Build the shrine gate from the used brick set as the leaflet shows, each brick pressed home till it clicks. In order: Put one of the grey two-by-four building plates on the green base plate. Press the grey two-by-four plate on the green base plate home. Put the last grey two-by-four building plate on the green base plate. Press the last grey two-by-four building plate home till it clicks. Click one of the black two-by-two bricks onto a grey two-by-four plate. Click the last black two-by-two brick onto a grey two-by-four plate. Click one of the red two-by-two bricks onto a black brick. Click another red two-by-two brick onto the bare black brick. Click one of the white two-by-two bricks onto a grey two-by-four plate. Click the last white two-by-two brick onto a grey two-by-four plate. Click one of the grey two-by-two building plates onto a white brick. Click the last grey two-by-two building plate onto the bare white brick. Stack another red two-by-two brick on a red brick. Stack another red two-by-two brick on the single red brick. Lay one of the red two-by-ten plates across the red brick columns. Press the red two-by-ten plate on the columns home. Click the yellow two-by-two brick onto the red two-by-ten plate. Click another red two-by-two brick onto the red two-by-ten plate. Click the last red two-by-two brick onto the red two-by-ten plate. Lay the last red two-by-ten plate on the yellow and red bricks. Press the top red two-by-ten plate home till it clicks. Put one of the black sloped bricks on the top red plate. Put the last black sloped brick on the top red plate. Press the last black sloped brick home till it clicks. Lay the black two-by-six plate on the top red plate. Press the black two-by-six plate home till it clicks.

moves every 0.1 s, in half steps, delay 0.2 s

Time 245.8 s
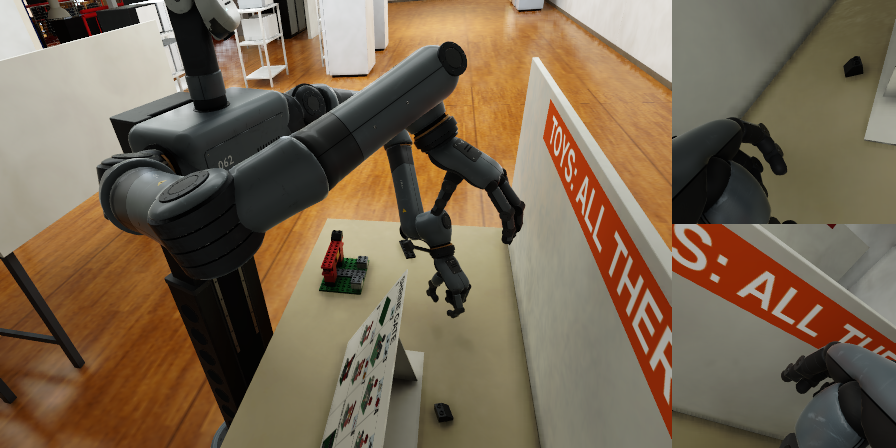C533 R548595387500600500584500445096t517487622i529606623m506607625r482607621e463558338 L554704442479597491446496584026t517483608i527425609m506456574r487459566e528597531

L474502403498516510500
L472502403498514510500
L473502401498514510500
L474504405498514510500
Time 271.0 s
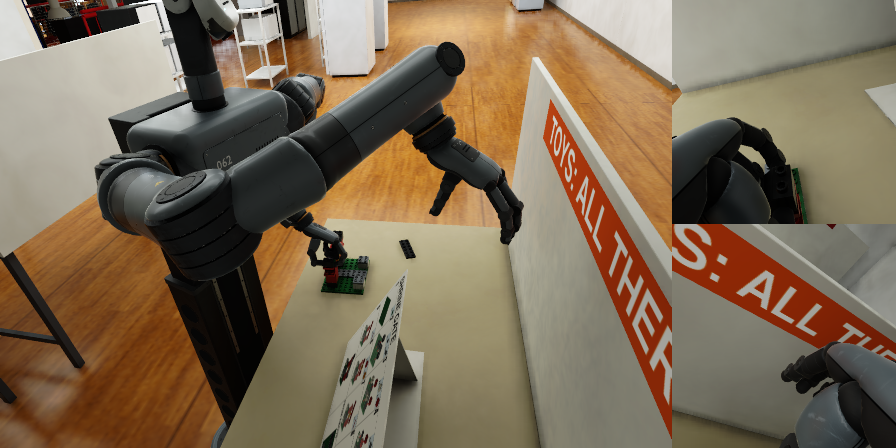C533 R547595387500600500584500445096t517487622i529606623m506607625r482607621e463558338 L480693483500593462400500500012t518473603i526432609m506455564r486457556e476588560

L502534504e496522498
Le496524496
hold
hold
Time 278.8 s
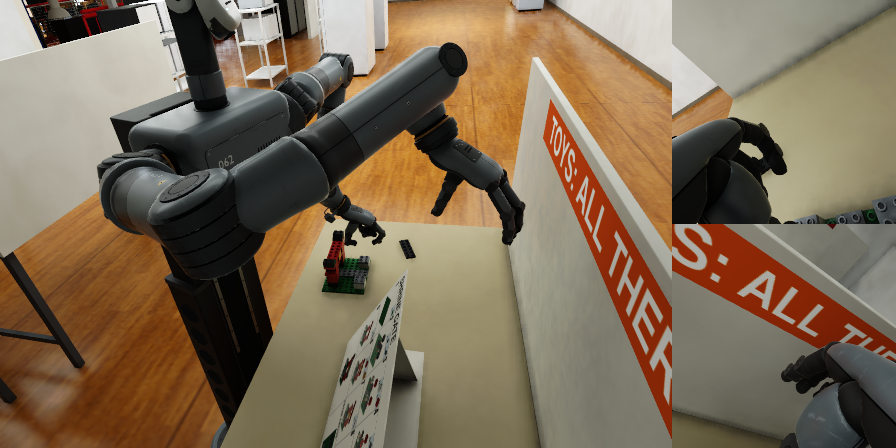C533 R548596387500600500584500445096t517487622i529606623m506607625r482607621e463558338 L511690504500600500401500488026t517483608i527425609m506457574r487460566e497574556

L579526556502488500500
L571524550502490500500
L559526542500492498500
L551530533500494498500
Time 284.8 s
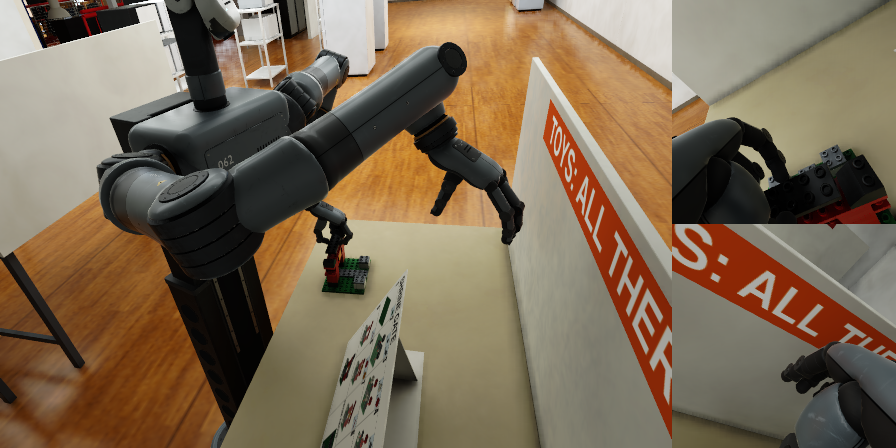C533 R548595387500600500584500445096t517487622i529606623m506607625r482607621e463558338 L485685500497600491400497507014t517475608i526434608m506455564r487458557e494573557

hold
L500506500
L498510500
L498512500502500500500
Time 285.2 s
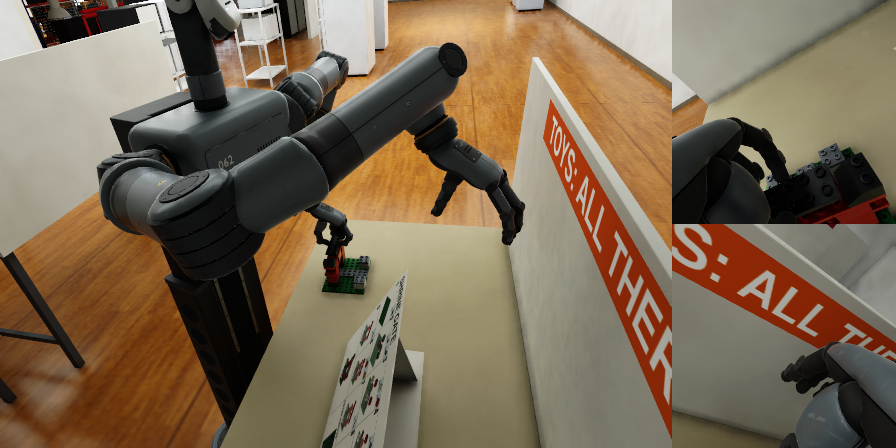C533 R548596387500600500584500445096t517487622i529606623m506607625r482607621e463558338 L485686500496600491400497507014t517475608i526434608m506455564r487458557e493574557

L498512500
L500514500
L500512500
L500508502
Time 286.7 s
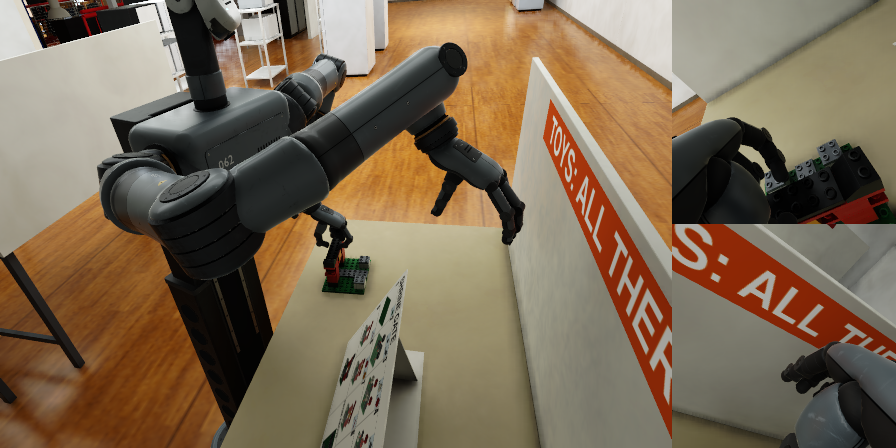C533 R548596387500600500584500445096t517487622i529606623m506607625r482607621e463558338 L485687500496600492400497508016t517476608i526432608m506455564r487458557e492575558

L502502500502536498500i500505500
L502500500502536496500t500497500i499505500
L500498500502534496500i500505500
L500500500502534498500t500498500i500505500
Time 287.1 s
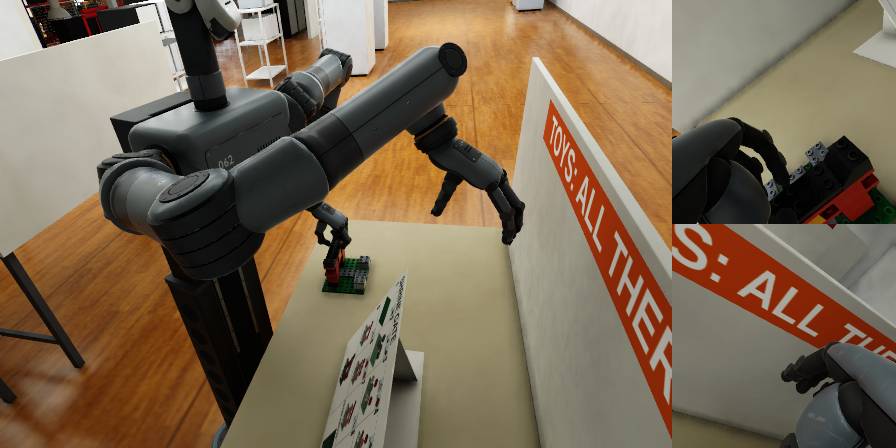C533 R548596387500600500584500445096t517487622i529606623m506607625r482607621e463558338 L485687500497600495406498533010t517472608i525436609m506456574r487460566e496572556

L500500500502536498500t500497500i500505500
L502500498500536498500i500505500
L500500498500536498500t500497500i500505500
L500500500502534498500t500496499i500506499
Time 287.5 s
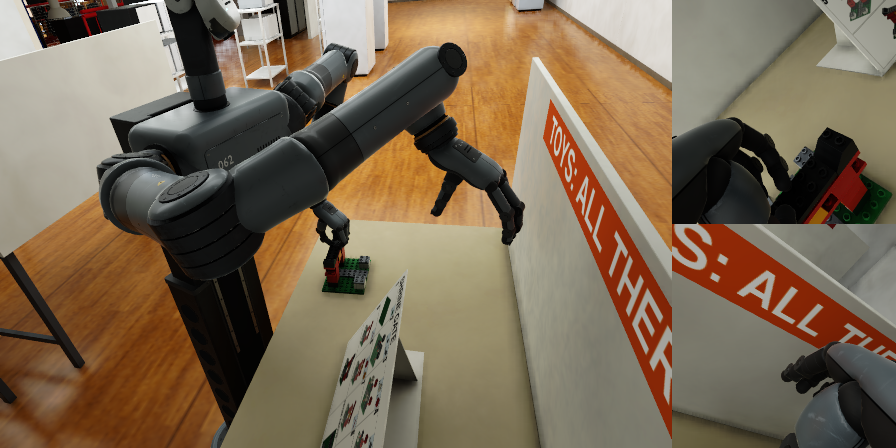C533 R548596387500600500584500445096t517487622i529606623m506607625r482607621e463558338 L485687500498600498417500556003t517469608i525443609m506456575r487460567e500569554

L500500500502534498500t500495499
L500498498502536498500t500495500i500503500
L500500498502532498500t500496500
L500504498500520498500t500496500
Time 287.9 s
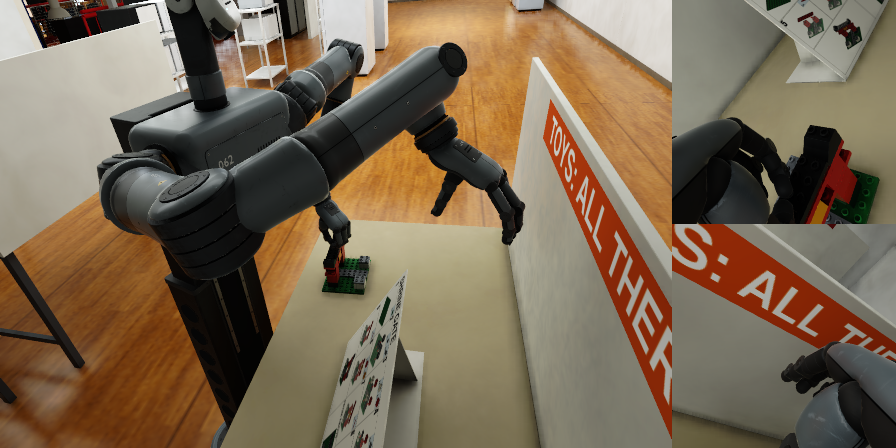C533 R548596387500600500584500445096t517487622i529606623m506607625r482607621e463558338 L485687500500600499434500576000t517465608i524449608m506456575r487460567e504566552

L500508500500508500500t500495500
L498512502t500500499
L498516504t501498498i500503498m500500499r500500499
L496520506t501496498i500505497m500500497r500500497
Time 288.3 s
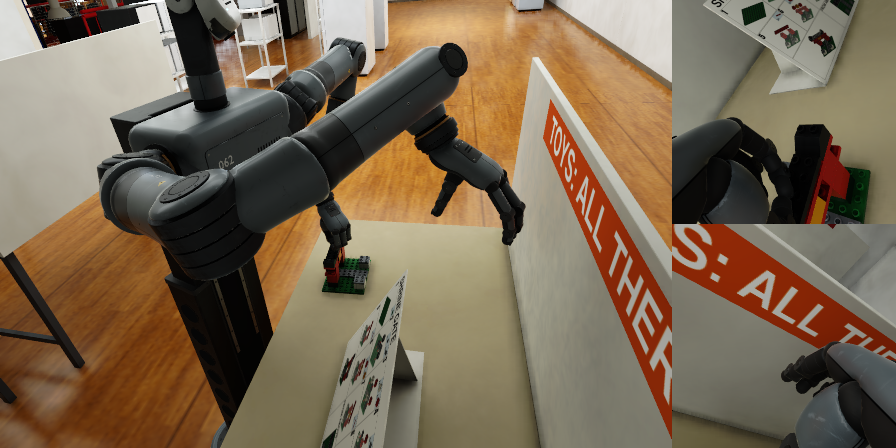C533 R548596387500600500584500445096t517487622i529606623m506607625r482607621e463558338 L485688500500600500445500583000t517461608i524449609m506456575r487460567e506565551

L496524508t502490496i499509495
L498528508t503485493i499513492m500500497r500500497
L498532508m500500497r500500497
L498532508m500500497r500500497
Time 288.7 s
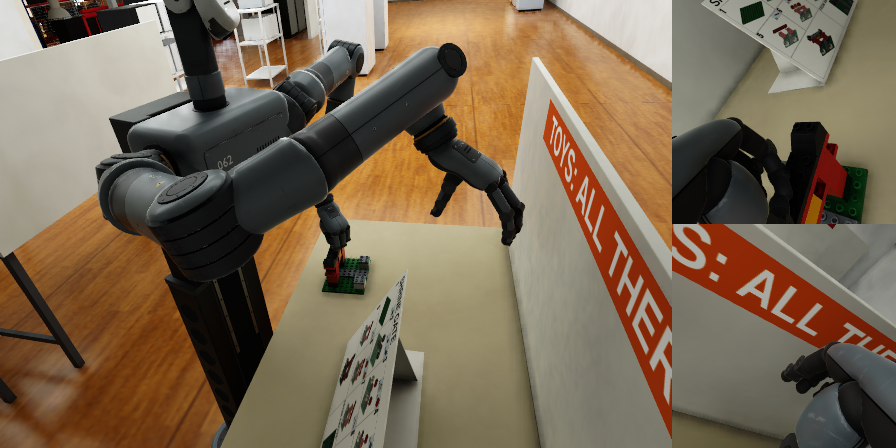C533 R547596387500600500584500445096t517487622i529606623m506607625r482607621e463558338 L485690500500600499445501583000t517460605i524451607m506456572r487460564e505566552

Lm500500497r500500497
Lt504487495m500500497r500500497
Lm500500497
L498526508m500500497r500499498
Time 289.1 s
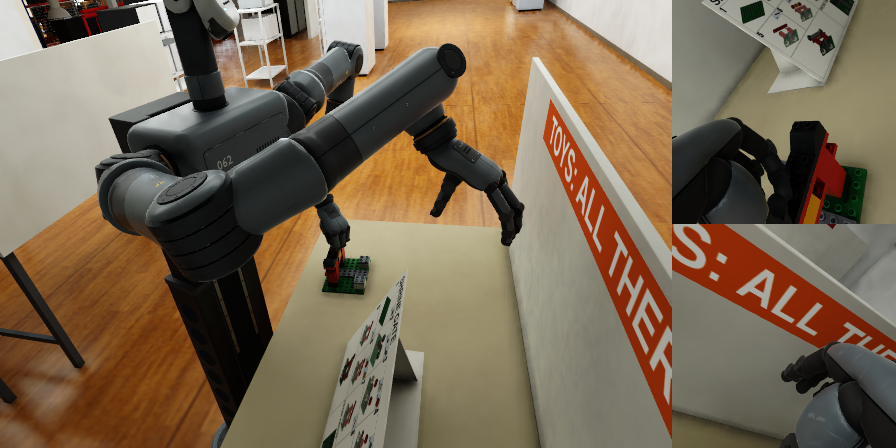C533 R547596387500600500584500445096t517487622i529606623m506607625r482607621e463558338 L485690500500600499444501583000t516460604i524452606m506456568r487460560e504567552

L500512504m500500497r500499498
L500494500m500499498
L500482500r500499499
L500474498t504487493m500499499r500499499
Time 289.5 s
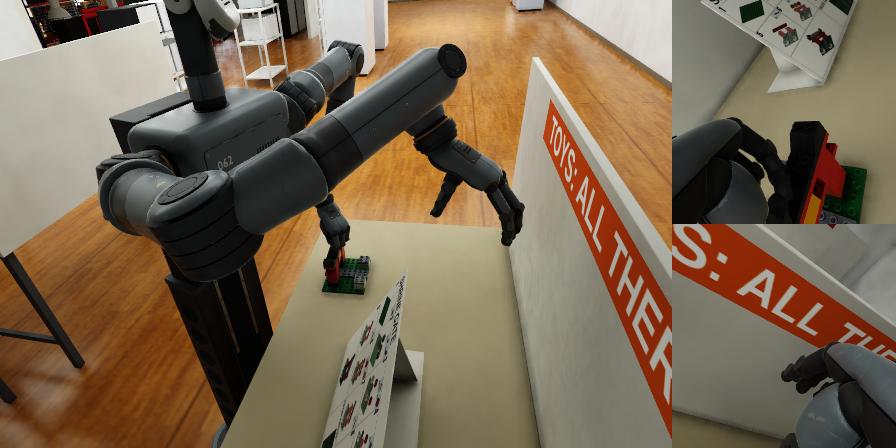C533 R547596387500600500584500445096t517487622i529606623m506607625r482607621e463558338 L485690500500600500445500583000t516459605i524452607m506456564r487459558e505566552

L498482498t504488494i499510492r500499499
L498492498t504489495i499510493m500500501r500499500
Li499509494
Lr500500501
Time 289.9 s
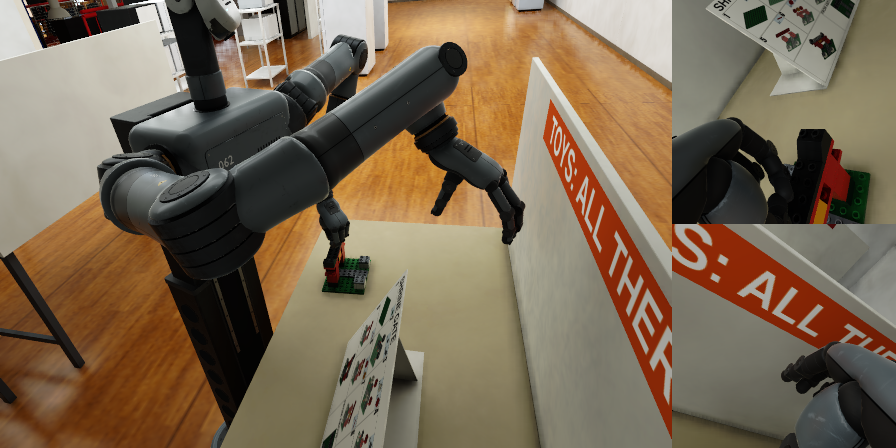C533 R548595387500600500584500445096t517487622i529606623m506607625r482607621e463558338 L485686500500600500445500583000t515458606i524452607m506455563r486458556e507563550

Lt504491496i500508495
Lt503492497i499507496
Lt503497498i500503497m500500497r500499498
Lt502500499i500499499
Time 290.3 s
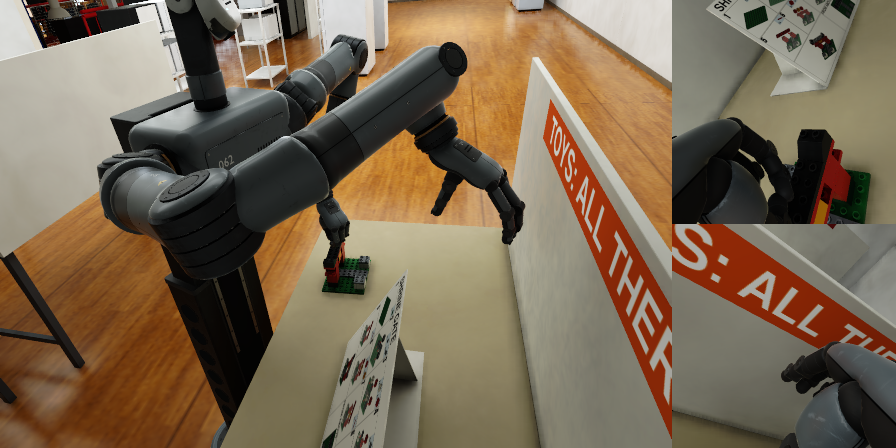C533 R548595387500600500584500445096t517487622i529606623m506607625r482607621e463558338 L485686500500600500445500583000t515458606i524452608m506455565r486457557e507563550

Lt501502500i500498500m500500501r500500501
Lt501500500m500501504r500502503
L502502504m500501505r500502504
L504504514r500501503
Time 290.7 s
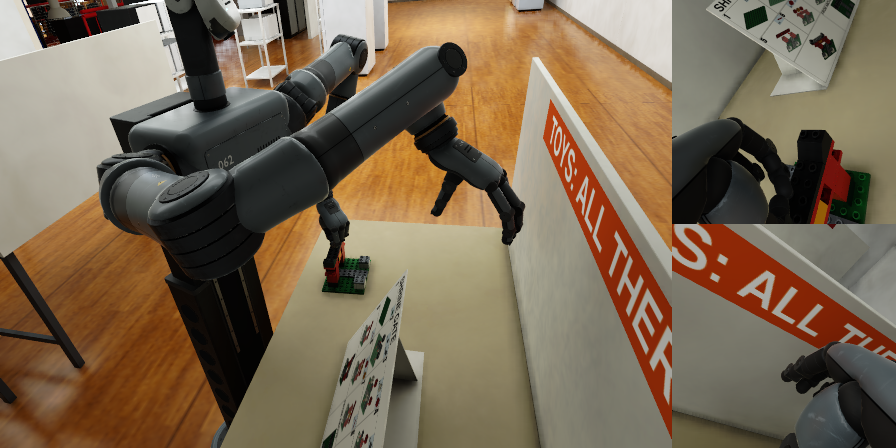C533 R548595387500600500584500445096t517487622i529606623m506607625r482607621e463558338 L485686500500600500445500583000t516460607i524449608m506455563r486457557e507563550

L507506522i500501499m500500502
L509506526r500500501
L509506526m500500501r500500501
L507508526
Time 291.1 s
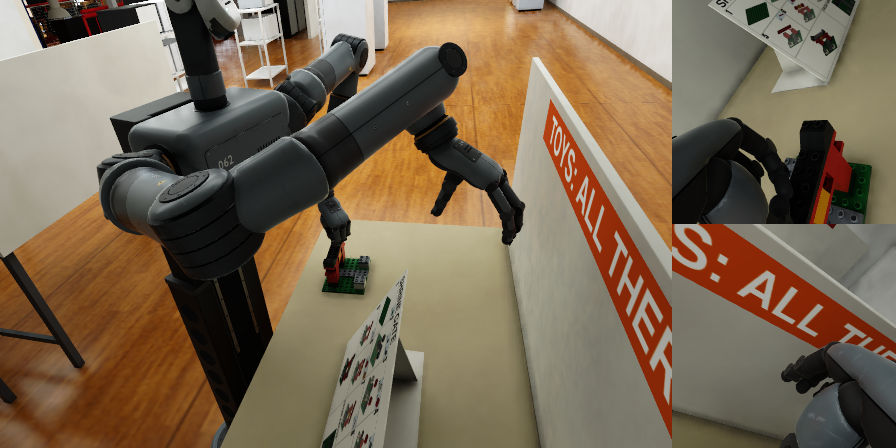C533 R548595387500600500584500445096t517487622i529606623m506607625r482607621e463558338 L486687503500600500445500583000t516460607i524449608m506456568r487458560e507562549

L507508522
L504510512i500501500
L500512504
L498514502
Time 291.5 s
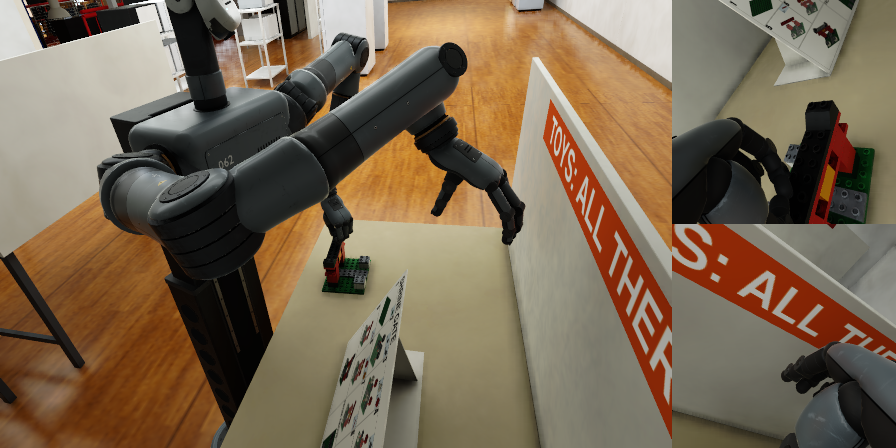C533 R548596387500600500584500445096t517487622i529606623m506607625r482607621e463558338 L488688508500600500445500583000t516460607i524449608m506456568r487458561e508562549

L500518506
L500524508t501499500i500501500
L500528512t501495498i499505498m500500501
L500528512t502489495i499509495m500500499
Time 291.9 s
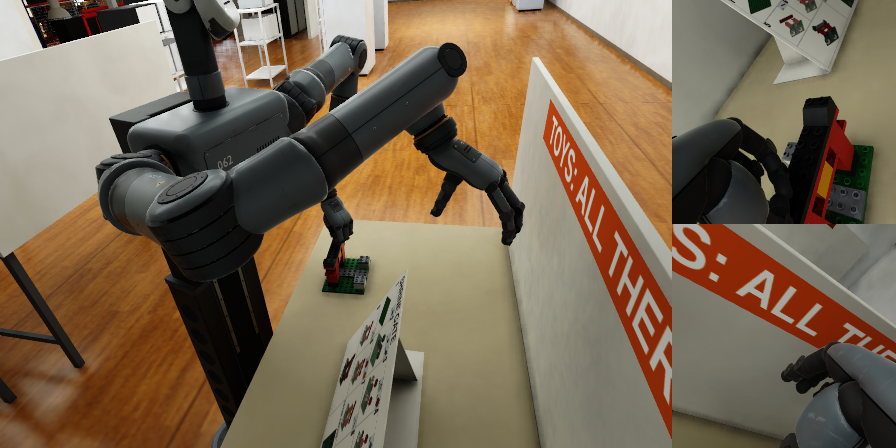C533 R547595387500600500584500445096t517487622i529606623m506607625r482607621e463558338 L487690508500600500444500583000t516460606i524450607m506456568r487458561e507563550

Lt503486493i499513493m500500498r500500498
Lm500500497
Lt504486494m500500497r500499497
L500520512t504487495
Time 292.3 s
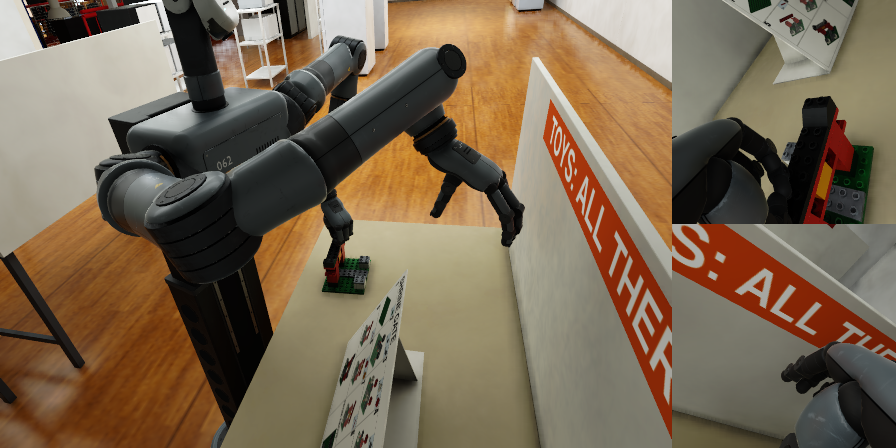C533 R547596386500600500584500445096t517487622i529606623m506607625r482607621e463558338 L487690508500600500444500583000t516458604i524451606m506456567r487458560e506564550

L500504506t505488495m500499498r500499498
L500490504
L500478500500500500500m500499499
L498468498t505491496i499509494
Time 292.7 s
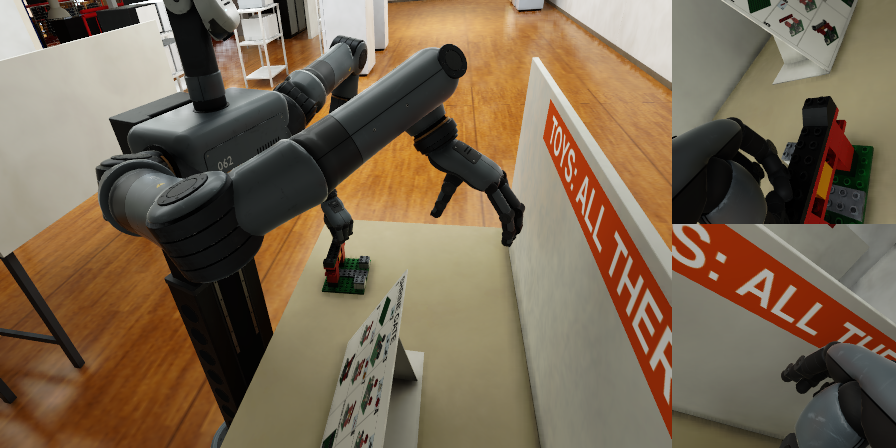C533 R547596387500600500584500445096t517487622i529606623m506607625r482607621e463558338 L488690508500600500445500583000t514456605i524452607m506456564r486457557e507563550

L498462496t503502501i500497499m500501504r500501503
L494458498t500517502i501485502m500502507r500503507
L482450506t500524501i502475502m500500506r500501507
L464448513t501522501i502480501m500500506r500500506
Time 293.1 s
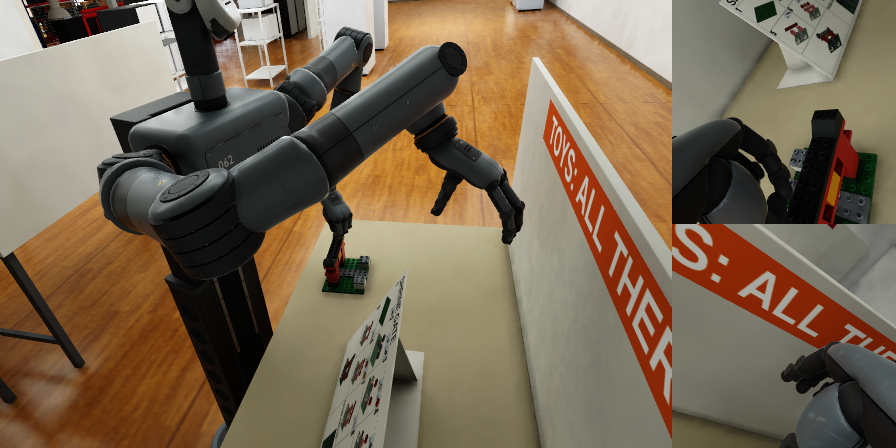C533 R548595387500600500584500445096t517487622i529606623m506607625r482607621e463558338 L487683508500600500444500583000t515458606i524449607m506456566r487458559e510558546

L437456520t502512500i501486500m500500505r500500504
L419466526t502505500
L413474528
L417480526
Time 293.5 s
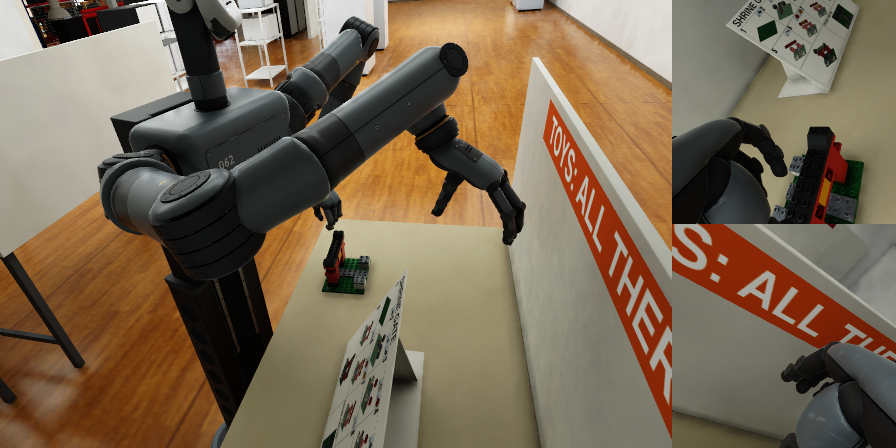C533 R548596387500600500584500445096t517487622i529606623m506607625r482607621e463558338 L478673511500600500445500583024t516482607i526426609m506456574r487459566e514552541

L427484522
L437486520
L448488517
L458490513502500500500
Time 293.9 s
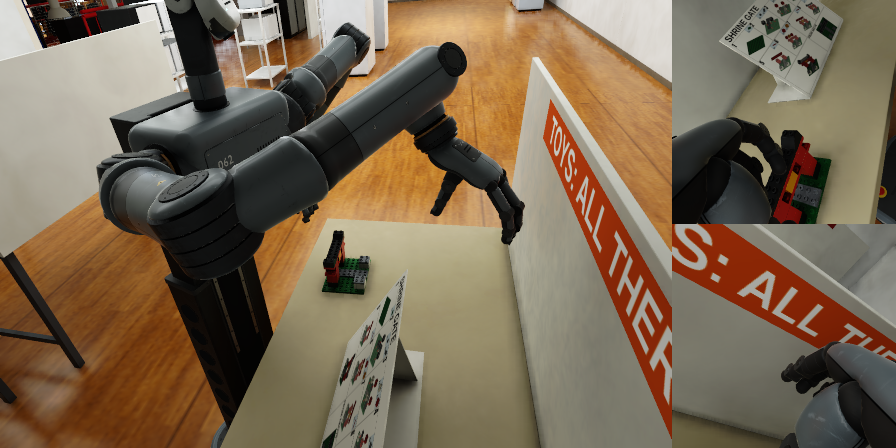C533 R548595387500600500584500445096t517487622i529606623m506607625r482607621e463558338 L461668516500600500444500583026t517483607i527424609m506456575r487460567e508557547

L468492509
L478496507500500500500
L490498504
hold
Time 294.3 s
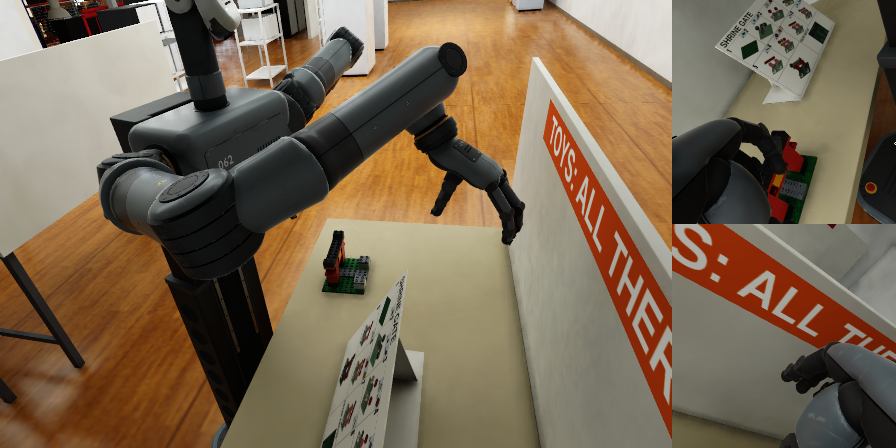C533 R548595387500600500584500445096t517487622i529606623m506607625r482607621e463558338 L452666519500600500444500583026t517483607i527424609m506456575r487460567e504559551

hold
hold
hold
hold
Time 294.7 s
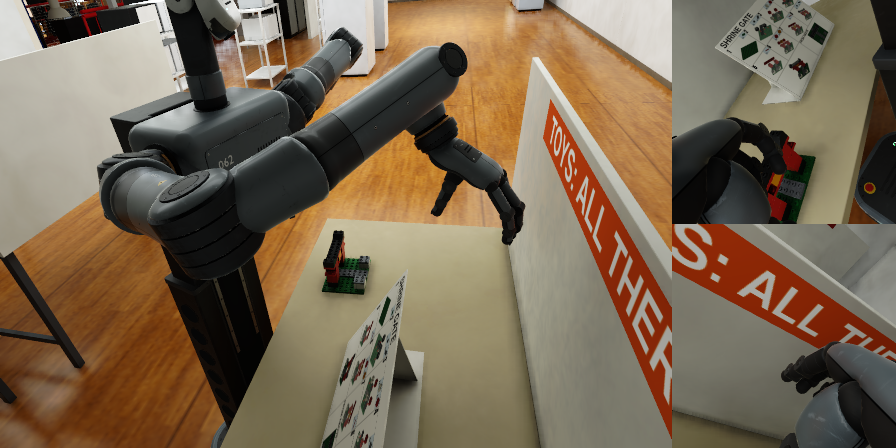C533 R548596387500600500584500445096t517487622i529606623m506607625r482607621e463558338 L452666519500600500444500583026t517483607i527424609m506456575r487460567e503559551

hold
hold
hold
hold
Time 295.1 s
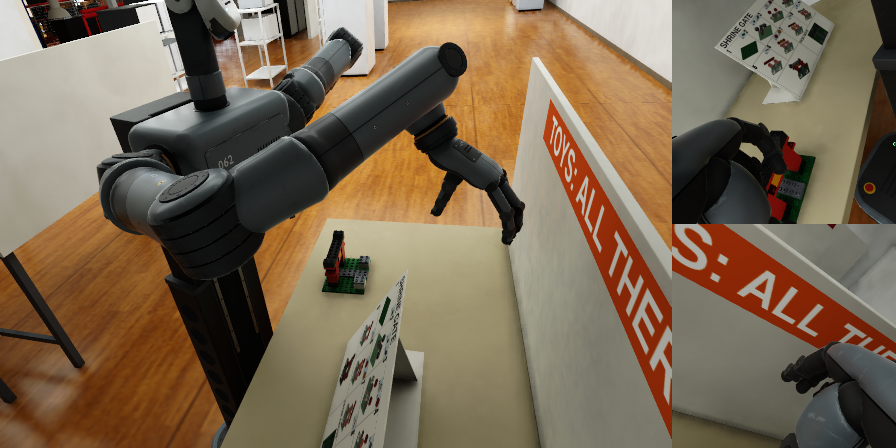C533 R548595387500600500584500445096t517487622i529606623m506607625r482607621e463558338 L452666519500600500444500583026t517483607i527424609m506456575r487460567e503559551

hold
hold
hold
hold
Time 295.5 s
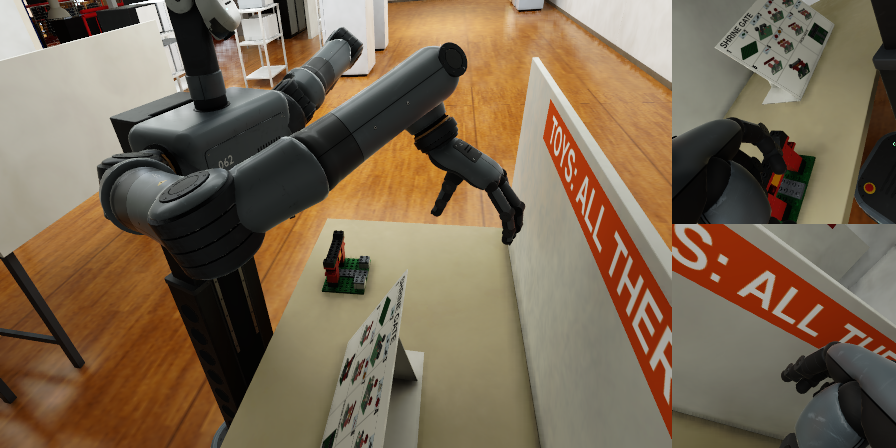C533 R548596387500600500584500445096t517487622i529606623m506607625r482607621e463558338 L452666519500600500444500583026t517483607i527424609m506456575r487460567e503559551

done
